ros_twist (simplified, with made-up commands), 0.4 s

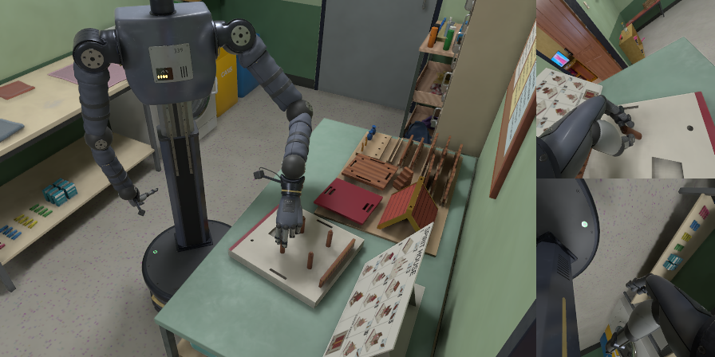R -157 -172 558, -63 68 -39, -27 -65 -71, 96, tips 15 -12 123, 21 106 124, 4 106 125, -13 107 122, -28 104 102. L 579 226 905, 6 -3 -100, -91 40 -7, 11, tips 15 -32 124, 25 -56 126, 5 -62 125, -10 -43 56, -22 -42 51. Base. Camera 1388 -75 1821, -75 23 -62, 29 96 1

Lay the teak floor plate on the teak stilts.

right_twist: {linear: {x: 0.000, y: 0.000, z: 0.000}, angular: {x: 0.00, y: 0.00, z: 0.00}}
right_gripper: {position: 0.096}
right_thumb: {thumb_x: 0.000, thumb_y: 0.000, thumb_z: 0.000}
right_index: {index_x: 0.000, index_y: 0.000, index_z: 0.000}
right_middle: {middle_x: 0.000, middle_y: 0.000, middle_z: 0.000}
right_ring: {ring_x: 0.000, ring_y: 0.000, ring_z: 0.000}
right_little: {little_x: 0.000, little_y: 0.000, little_z: 0.000}
left_twist: {linear: {x: -0.028, y: 0.039, z: 0.114}, angular: {x: -0.02, y: 0.01, z: 0.15}}
left_gripper: {position: 0.069}
left_thumb: {thumb_x: 0.000, thumb_y: 0.076, thumb_z: 0.000}
left_index: {index_x: -0.003, index_y: -0.081, index_z: -0.002}
left_middle: {middle_x: 0.003, middle_y: -0.071, middle_z: 0.003}
left_ring: {ring_x: 0.001, ring_y: 0.005, ring_z: 0.015}
left_little: {little_x: -0.001, little_y: 0.006, little_z: 0.010}
cmd_vel: {linear: {x: 0.000, y: 0.000}, angular: {z: 0.000}}
